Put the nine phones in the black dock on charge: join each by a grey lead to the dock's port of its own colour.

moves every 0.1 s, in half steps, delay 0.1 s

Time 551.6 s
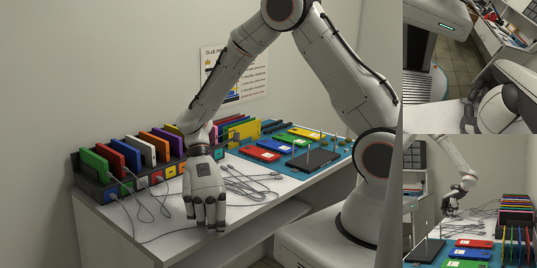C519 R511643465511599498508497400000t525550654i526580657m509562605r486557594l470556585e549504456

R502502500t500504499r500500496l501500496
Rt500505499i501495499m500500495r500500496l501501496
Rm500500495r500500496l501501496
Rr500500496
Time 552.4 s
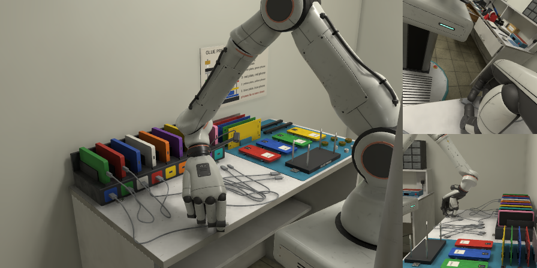C519 R511643465511599498508497400000t525551654i526579656m509562594r486557585l470558576e549504456

R498484504502498500500t504528484i505474482m500501497
R500482502506490500500m500501497r500502498l500501498
R500482498512482501500i505473482m500501498r500502498
R500480500518474501500
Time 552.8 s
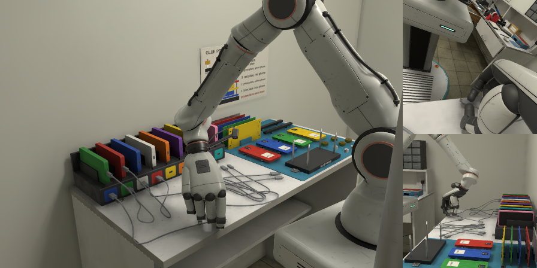C519 R510641466510599500512499401000t524552654i526579657m509563590r486558581l469559573e550502454

R498476502520470504500r499502499
R496476504520470506500
R496476506520470506500
R493476507519470508500
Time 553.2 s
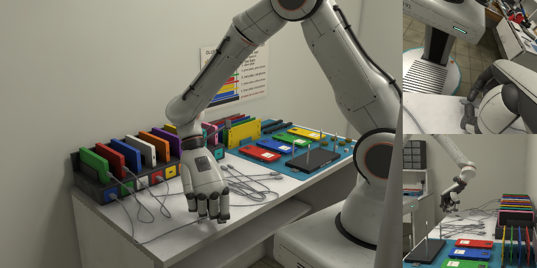C519 R509636467506599515532513406000t524552654i527579657m509564589r485561580l469559572e552498447

R489476511517470511500
R487476513515470513500
R485476515513470515500
R485476515511470519500
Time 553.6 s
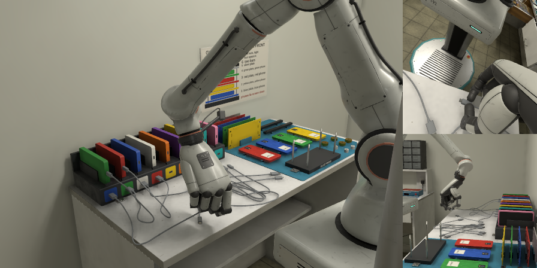C519 R506631470493596528550528418000t524552654i527579657m509564589r485561580l469559572e557493440

R483476517508472523500
R480478518508474525500
R480480518506476527500
R478480518506476529500
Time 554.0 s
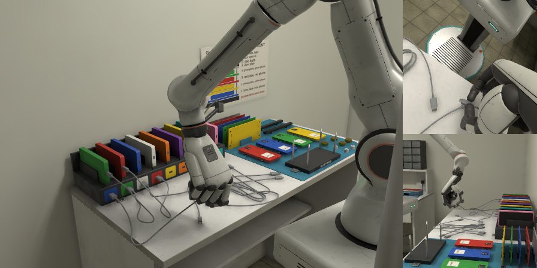C519 R500626474472591531561542433000t524552654i527579657m509564589r485561580l469559572e565489435

R478482520506476527500
R478484522508476525500
R480486522510474525500
R480486522512474525500
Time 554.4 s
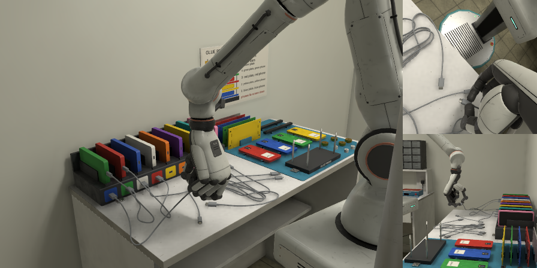C519 R494622478449582527562557447000t524552654i527579657m509564589r485561580l469559572e572486433

R484488521514474523500
R482488523514474521500
R480490522515474519500
R478490522516474519500
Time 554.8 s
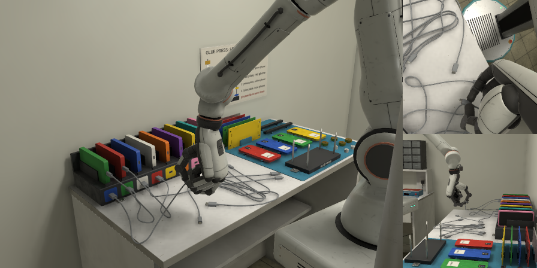C519 R488619483431569522560572465000t524552654i527579657m509564589r485561580l469559572e577485431

R476488522516474521500
R474486526516474521500t506528484
R474488528515474519500
R472490530513472517500
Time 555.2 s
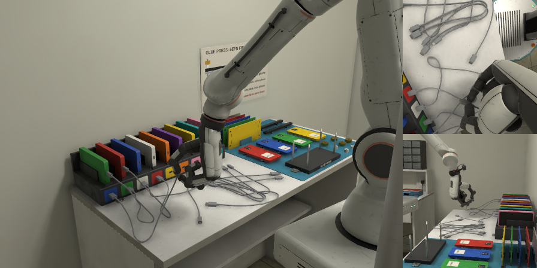C519 R482616488418555514553584486000t524552654i527579657m509564589r485561580l469559572e578485432

R472490530509472517500
R474492528503472518500
R474494526498470520500
R476496524494470522500
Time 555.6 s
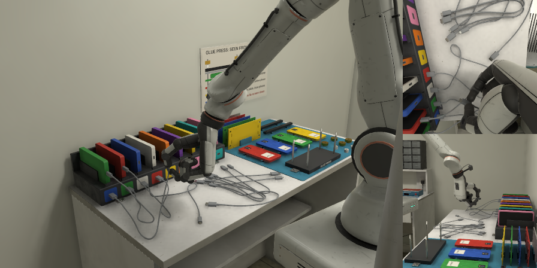C519 R475614493410543499543590502000t524552654i527579657m509564589r485561580l469559572e575486437

R478498520492472523500
R483500517490474525500
R487502513490476529500
R491504511489478531500
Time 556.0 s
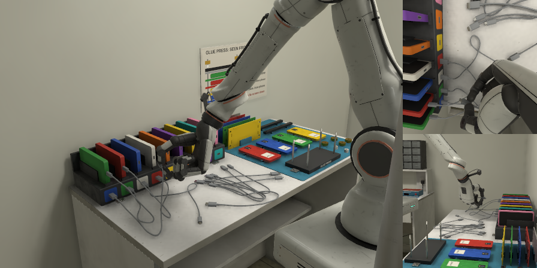C519 R470613497406528478527596504000t524552654i527579657m509564589r485561580l469559572e570491448

R495504510492480529500
R498502506494484526500
R500500502496490520500
hold
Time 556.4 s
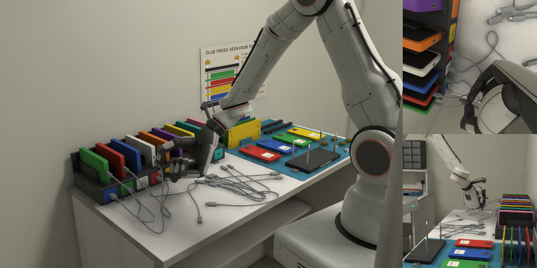C519 R468613498407507463507600501000t524552654i527579657m509564589r485561580l469559572e566498460

R502498500
R502498500500500502500
hold
R502498498
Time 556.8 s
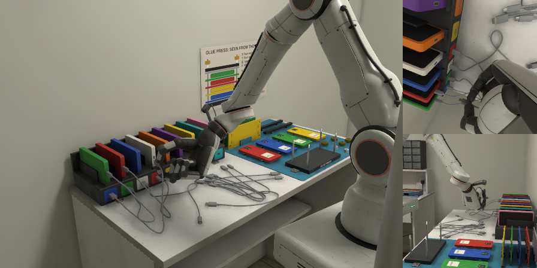C519 R468613499408502461502600500000t524552654i527579657m509564589r485561580l469559572e565499463

hold
hold
R502500498
R502500496
hold
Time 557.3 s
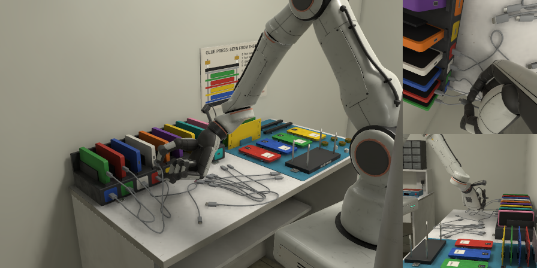C519 R468613498408502461502600500000t524552654i527579657m509564589r485561580l469559572e565499463

hold
R491498511500496494500
R480500526501490488500
R473506534499484484500
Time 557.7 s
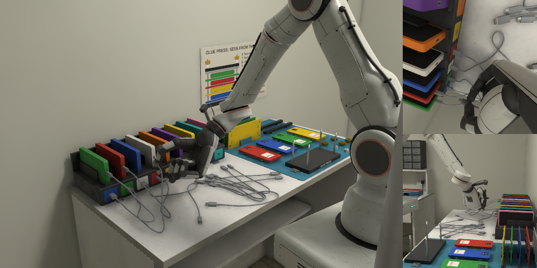C519 R466613500409504460505600501000t524552654i527579657m509564589r485561580l469559572e565500463

R471512534499482482500
R473516532501484482500
R478518528501486484500
R484516519501492490500
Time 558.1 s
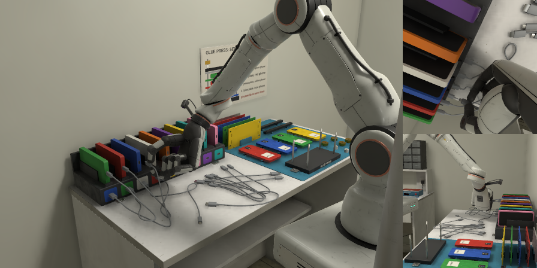C519 R461617507416516448518598502000t524552654i527579657m509564589r485561580l469559572e559506469

R491510511
hold
R500498500
hold
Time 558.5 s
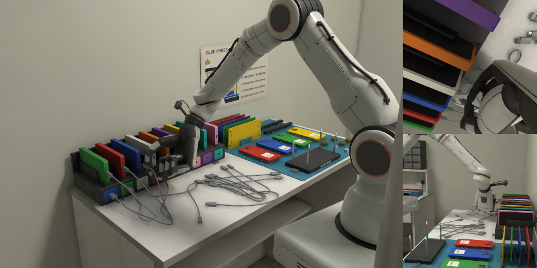C519 R459619509418519446521598502000t524552654i527579657m509564589r485561580l469559572e556511472

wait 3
R502498500
hold
hold
R504498500
hold
hold
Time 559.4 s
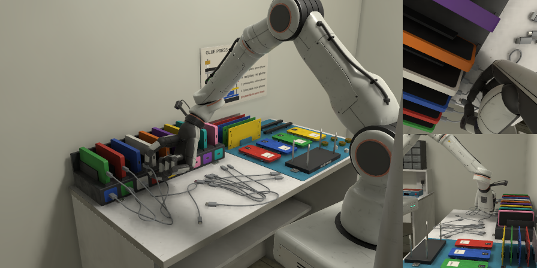C519 R459619509417519447521598503000t524552654i527579657m509564589r485561580l469559572e556510472

hold
R495498508
R489498515498498500500t507528484
R489498515498498502500
R491498511498498502500
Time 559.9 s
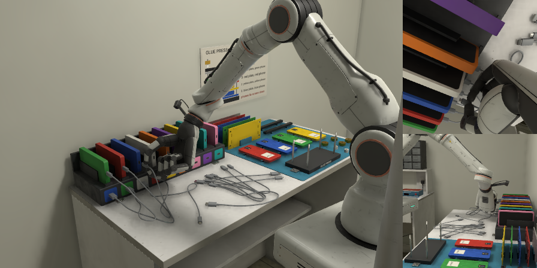C519 R458619511418519446521598502000t525552654i527579657m509564589r485561580l469559572e555512473

hold
hold
hold
R502496500
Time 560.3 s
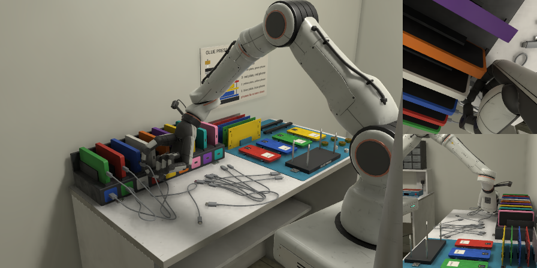C519 R456619512418518445520598501000t526552655i527578657m509564589r485561580l469559572e554514475

R502496500502500502500
R502496500504494506500
R502496500503488508500
hold
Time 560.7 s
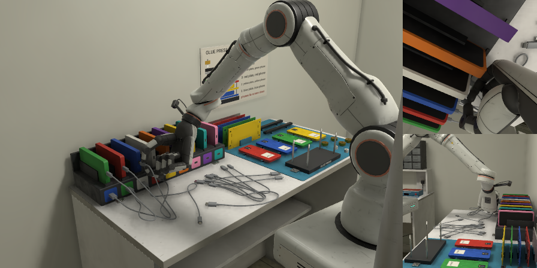C519 R456619512419517444518598503000t526552655i527578657m509564589r485561580l469559572e554514475

hold
R502498498500500502500
hold
hold
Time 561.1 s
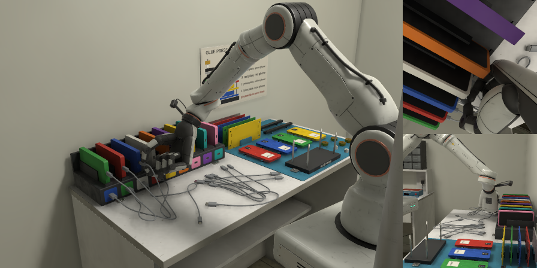C519 R456618512421515441516599504000t526552655i527578657m509564589r485561580l469559572e554515476

R504498500502500502500
R504498502504502504500
R502498502
R500498502
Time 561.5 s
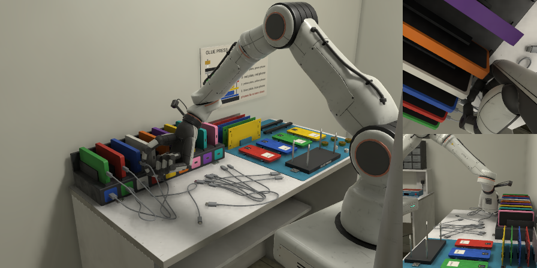C519 R456618513420514442514599505000t526552655i527578657m509564589r485561580l469559572e554515476

R500500502
R500500502
R500498504
hold
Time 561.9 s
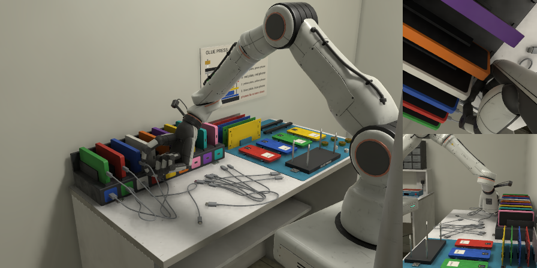C519 R456619513420514442514599506000t527552655i527578657m509564589r485561580l469559572e554515476

R500498502
hold
hold
R498496504498500500500
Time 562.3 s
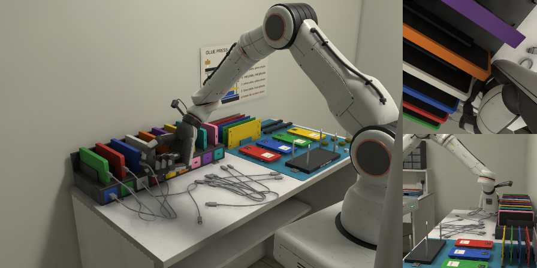C519 R456619513420514442514599506000t527552655i527578657m509564589r485561580l469559572e554516476

R496496506498500498500
R496496506498500498500
R493494507498502498500
Rt504529482
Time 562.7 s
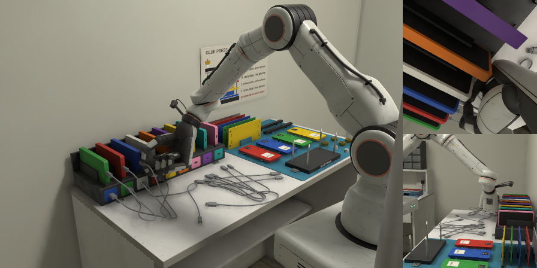C519 R456619513421515441515599504000t526552655i527579657m509564589r485561580l469559572e553516477

hold
R496496506500500502500
R498496504
hold
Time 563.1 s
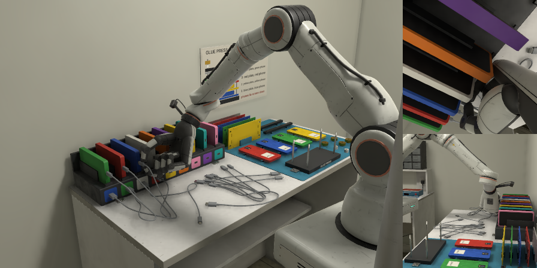C519 R455619514420514442515599503000t525552655i526579657m509564589r485561580l469559572e553517477

hold
R500494500
R502494496
R507496491
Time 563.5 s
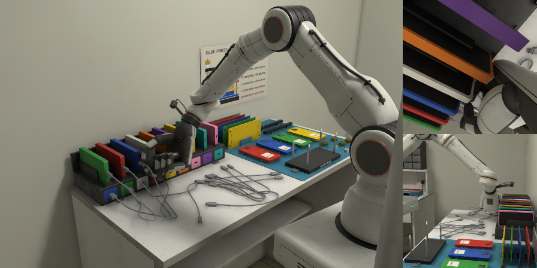C519 R455619514420514442515599503000t525552655i527579657m509564589r485561580l469559572e553517477

R513496483500498500500
R524490476500488500500
R533486469500478500500
R535484465500472500500
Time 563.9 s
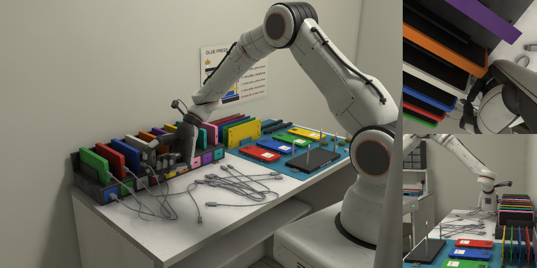C519 R458618511422514439515599504000t526552655i527578657m509564589r485561580l469559572e554515476

R531486466500472500500
R520490480500482500500
hold
hold
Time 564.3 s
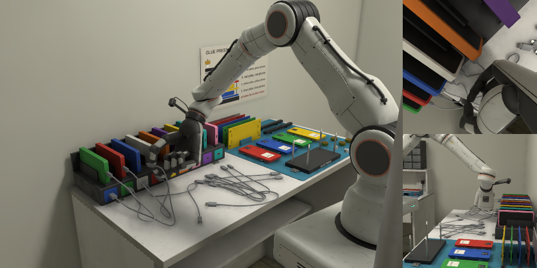C519 R465616504433515427515599507000t526552655i527578657m509564589r485561580l469559572e555514475

hold
R507494493502510506500
R513492487503522510500
R517490485505528510500
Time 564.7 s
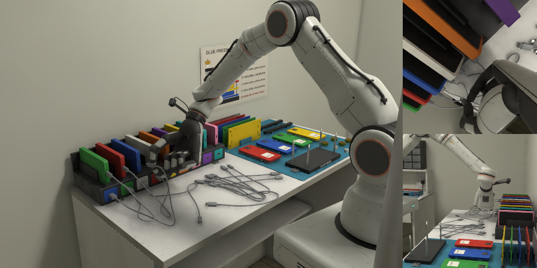C519 R465615504432514428513599506000t526552655i527578657m509564589r485561580l469559572e556513475

R515492485505530508500
R515492485503530508500
R515492485503528508500
R515492485505528510500
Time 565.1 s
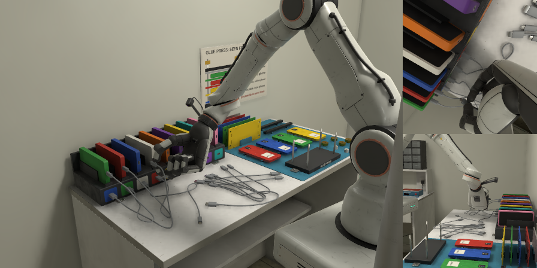C519 R467613501417510445507599507000t526552655i527578657m509564589r485561580l469559572e562503467

R515494485505526508500
R511496491502516504500
hold
hold
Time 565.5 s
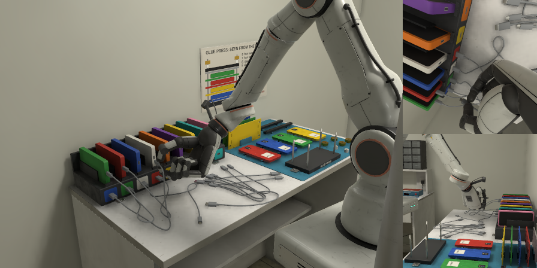C519 R469612500408506461502600510000t526552655i527578657m509564589r485561580l469559572e566498461

hold
R504498496503502492500
R506496495507504485500
R509496491510508477500
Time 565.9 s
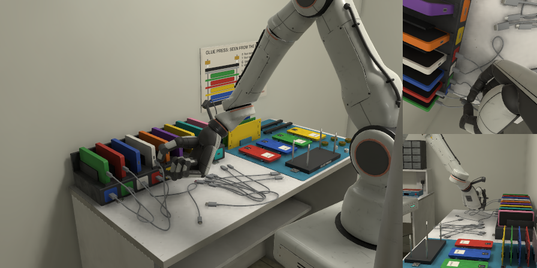C519 R469613500408508462505599510000t526552655i527578657m509564589r485561580l469559572e567497460

R511498489512512471500
R515498489514514471500
R517500491516514471500
R521506492516516471500
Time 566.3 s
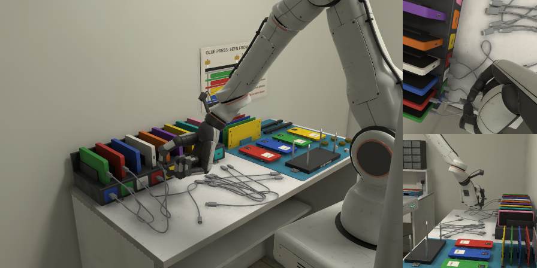C519 R471613498409528470524596517000t526552655i527578657m509564589r485561580l469559572e570491450

R521510494514518471500
R523514494508518473500
R524516496502518472500
R524518498496518472500
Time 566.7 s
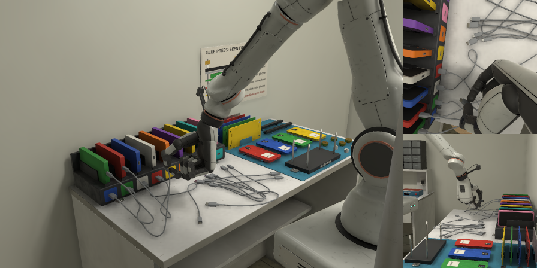C519 R476617498414549485545586522000t526552655i527578657m509564589r485561580l469559572e572488442

R522518500492518471500
R520520500488518471500
R518516499484518473500
R516516499482520472500
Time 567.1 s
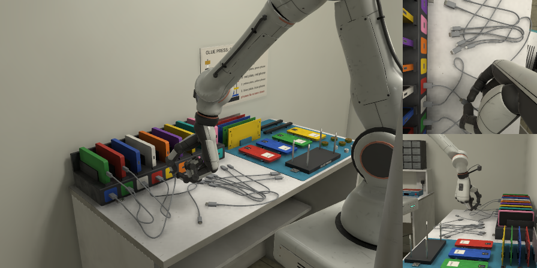C519 R481622498424565493564576510000t526552655i527578657m509564589r485561580l469559572e569489442

R514514499484520473500
R512514499486518473500
R512512499486516473500
R512512499488516471500
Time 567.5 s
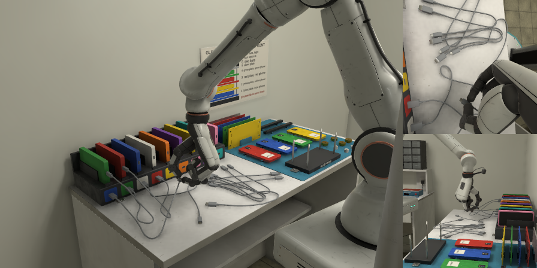C519 R485626498438578495578562492000t526552655i527578657m509564589r485561580l469559572e562493446

R512512501492516469500
R510514501495514467500
R510514501497512468500
R510514499501512468500
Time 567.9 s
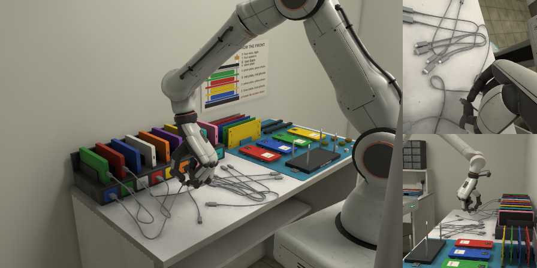C519 R488629498457590496588541478000t526552655i527578657m509564589r485561580l469559572e553499451

R510516499505512468500
R508516501507510466500
R508516503507510466500
R508518503507510468500
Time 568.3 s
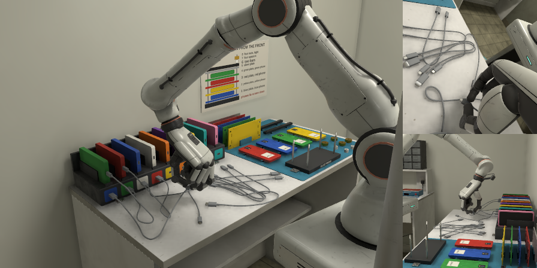C519 R491633499480598501594519471000t526552655i527578657m509564589r485561580l469559572e543507454

R508518501509510469500
R504516498506510474500t504529481i505475482
R502512498503508482500
R504506500503506490500
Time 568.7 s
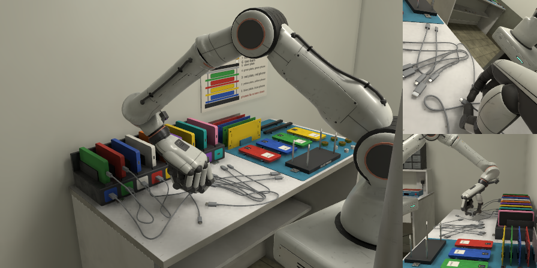C519 R493636500503600507593499464000t526552655i527578657m509564589r485561580l469559572e533518457

hold
R502498498
hold
hold
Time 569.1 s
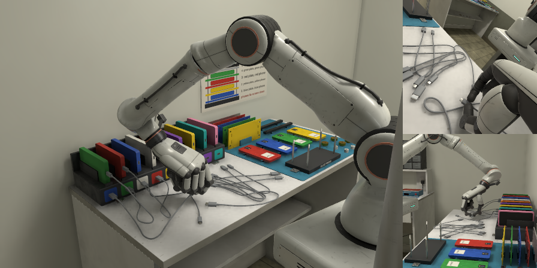C519 R493637500508599508592496461000t526552655i526578657m509564589r485561580l469559572e531521458

hold
R502504502500496502500
R504512506498490502500
R504516506498490500500
R504514502
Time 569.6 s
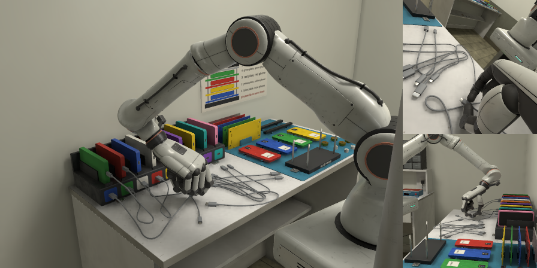C519 R493639500507599507593496465000t526552655i526578657m509564589r485561580l469559572e531521458

R502508500
R502504498
hold
hold
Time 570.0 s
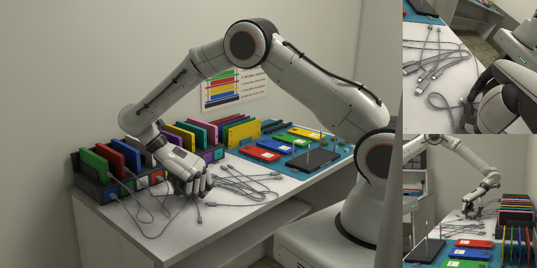C519 R493641501507599507594495466000t526552655i526578657m509564589r485561580l469559572e530523458

hold
R502500500t501516491i502486492
R502502500t500500499i500499500
Rt500499500i500501500
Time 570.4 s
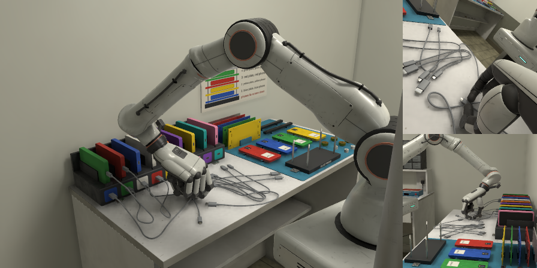C519 R493641501507599507594496466000t526552655i526578657m509564589r485561580l469559572e530523458

R502502498t500498500i500502500
R502504498t500497500i500503500
Rt500497500i500503500
Rt501496500i500503500
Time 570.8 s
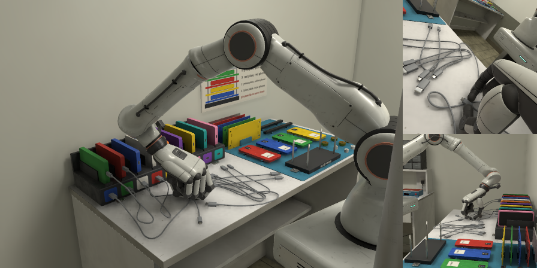C519 R493642500507599507594495466002t526549655i526581657m509564589r485561580l469559572e530523458

R502502498t500498500i499503500m500500502r500499501l500499501
Rt499501500m500499508r500499502l501497504
Rm500499508r501497509l500498504
R502500500t498502500m500499508l501497504
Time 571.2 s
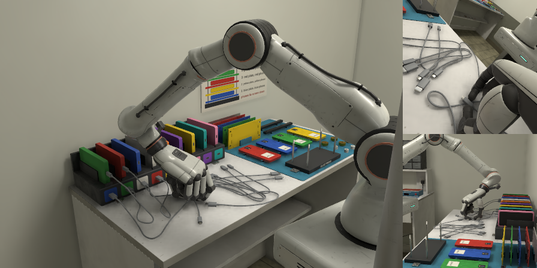C519 R493643500507599507594496466005t526547655i525584657m509563595r485560582l469557575e529523458

Rt499502500m500499505r501499506l501498504
Rm500500503r500500503
R502500498500506500500t500505500i501494500m499500506r499499505l501500507
R498500500500520500500
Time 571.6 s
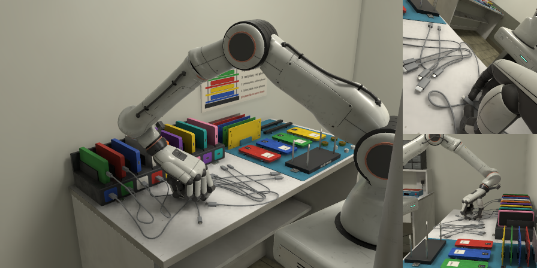C519 R493643500507599507594496466002t525550655i525585657m509562601r486558590l470555580e529524458

R498500500500522500500t500504500i501494500
R500502500500512500500t500501499i500497498m500500501l500501500
R502502500t501504498i501495497m500500497r500501497l500501497
Rt501506497i501493496m500499495r500500496l501500496
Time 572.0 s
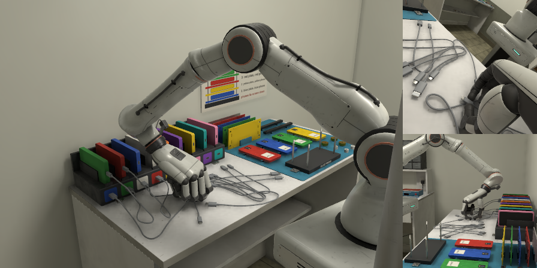C519 R493643500508599507590495456000t524552655i526581657m509562605r486557594l470556584e529525460

Rr500500496l501501496
Rm500500495r500500496l501501496
Rm500500495r500501496l501501496
Rm500500496r500501496
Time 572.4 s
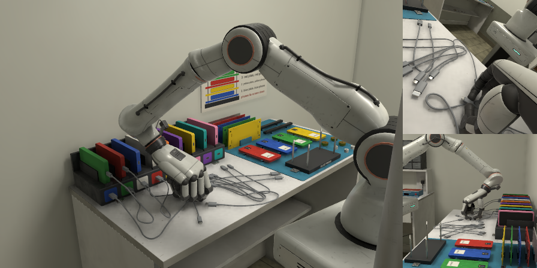C519 R493643500508599506590496456000t524552654i526581657m509561599r486557588l470557579e529526460

Rm500500496r500501496l500501497
Rt501505498i501494497m500500498r500500498
R504498500t500502499i500498498m500500503r500500503l501500502
Rt500498500i500502499m500501506r500500506l500499503
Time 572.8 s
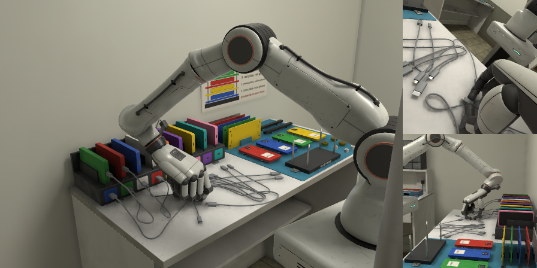C519 R493643500508599506590496456000t524552654i526581657m509561594r486557584l470558576e529526460

Rt500497500i499503500m500500506r500500505l501498508
Ri500503500r500500503
Rt501497501m500500503r500500503l500498504
R502498498504500498500m500500503r500500503l500500502
